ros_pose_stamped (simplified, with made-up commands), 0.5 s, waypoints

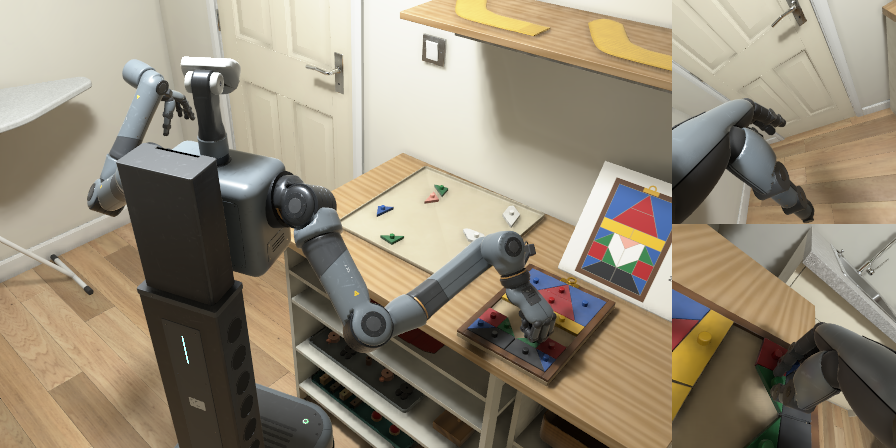R 152 -727 40, 0 0 -100, -51 -86 0, 1, tips 17 33 123, 24 58 125, 6 43 70, -13 41 63. L 450 426 228, 0 0 -100, -100 0 0, 96, tips 17 13 122, 29 -106 123, 6 -107 125, -18 -107 121. Base. Camera -999 -796 1105, 74 36 -57, 42 -91 -3
right_pose: {position: {x: 0.1521, y: -0.7267, z: 0.0404}, orientation: {x: 0.964, y: -0.267, z: -0.001, w: 0.002}}
right_gripper: {position: 0.0011}
right_thumb: {thumb_x: 0.0165, thumb_y: 0.0331, thumb_z: 0.1235}
right_index: {index_x: 0.0245, index_y: 0.0581, index_z: 0.1250}
right_middle: {middle_x: 0.0056, middle_y: 0.0433, middle_z: 0.0701}
right_ring: {ring_x: -0.0132, ring_y: 0.0406, ring_z: 0.0626}
left_pose: {position: {x: 0.4505, y: 0.4265, z: 0.2279}, orientation: {x: 0.707, y: -0.707, z: 0.000, w: 0.000}}
left_gripper: {position: 0.0960}
left_thumb: {thumb_x: 0.0169, thumb_y: 0.0126, thumb_z: 0.1220}
left_index: {index_x: 0.0291, index_y: -0.1060, index_z: 0.1235}
left_middle: {middle_x: 0.0056, middle_y: -0.1069, middle_z: 0.1246}
left_ring: {ring_x: -0.0180, ring_y: -0.1070, ring_z: 0.1210}
base: {forward: 0.0000, left: 0.0000, turn_left: 0.000}

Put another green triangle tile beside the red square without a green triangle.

right_pose: {position: {x: 0.1521, y: -0.7268, z: 0.0468}, orientation: {x: 0.964, y: -0.267, z: -0.001, w: 0.001}}
right_gripper: {position: 0.0100}
right_thumb: {thumb_x: 0.0163, thumb_y: 0.0265, thumb_z: 0.1237}
right_index: {index_x: 0.0246, index_y: 0.0658, index_z: 0.1250}
right_middle: {middle_x: 0.0056, middle_y: 0.0433, middle_z: 0.0711}
right_ring: {ring_x: -0.0132, ring_y: 0.0396, ring_z: 0.0626}
left_pose: {position: {x: 0.4506, y: 0.4261, z: 0.2280}, orientation: {x: 0.707, y: -0.707, z: 0.000, w: 0.000}}
base: {forward: 0.0000, left: -0.0002, turn_left: 0.000}
